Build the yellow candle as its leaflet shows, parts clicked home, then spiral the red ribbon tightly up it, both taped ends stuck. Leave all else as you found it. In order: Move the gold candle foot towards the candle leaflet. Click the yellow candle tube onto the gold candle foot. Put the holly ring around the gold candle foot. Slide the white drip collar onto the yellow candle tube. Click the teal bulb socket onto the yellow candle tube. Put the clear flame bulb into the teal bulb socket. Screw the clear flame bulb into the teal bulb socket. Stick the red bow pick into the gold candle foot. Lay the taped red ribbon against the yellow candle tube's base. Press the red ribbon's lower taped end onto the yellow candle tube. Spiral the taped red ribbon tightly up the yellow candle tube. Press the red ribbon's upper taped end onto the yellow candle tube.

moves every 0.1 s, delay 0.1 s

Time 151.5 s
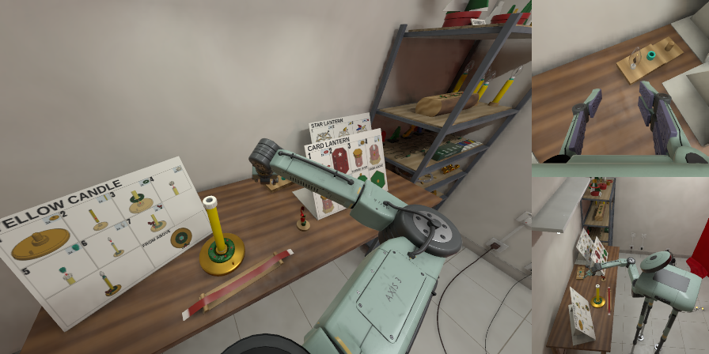C536 R499606393500579562600500500060e570572301

hold
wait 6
R502498504499502501490
R505497508497505501500
R508495514496509502500
R510493517495511503500
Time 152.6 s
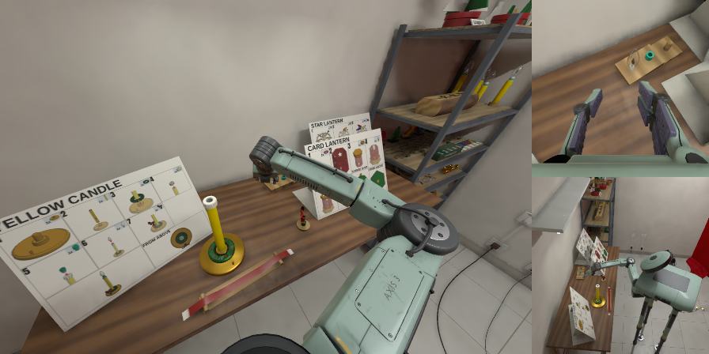C536 R500606395502580559600501495051e567571303

R511493519494512503500
R512493519494512503500
R511493519495512503500
R511493519495512503500
R511494518495511502500
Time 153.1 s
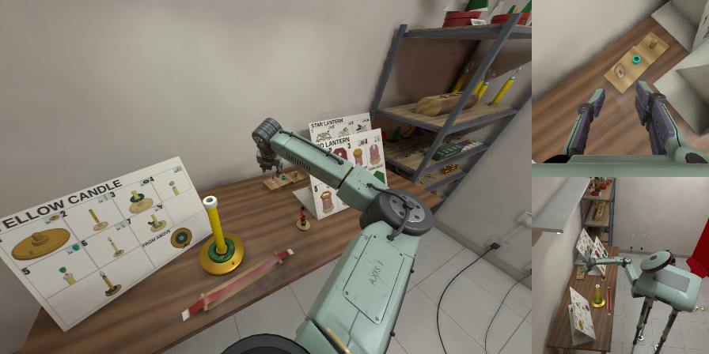C536 R506602406509587549596506472050e559568311

R510495517495511502500
R510496516495511502500
R510498516496510502500
R510500516496510502500e483494511
R510502518495512502500
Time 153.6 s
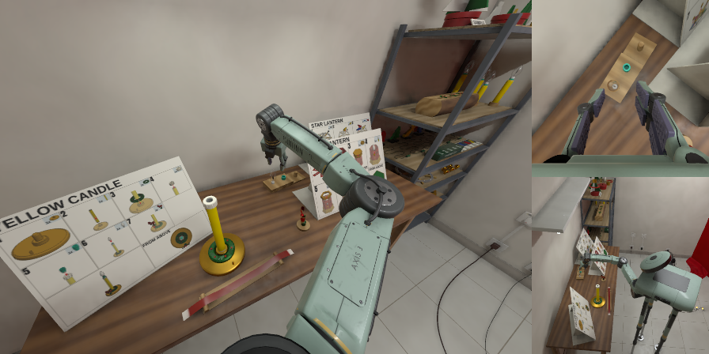C536 R512600415514592538588506453050e550565318

R511506521495514501500
R513512523494515501500
R514518522495514501500
R512520520496513500500
R509517515497510500500
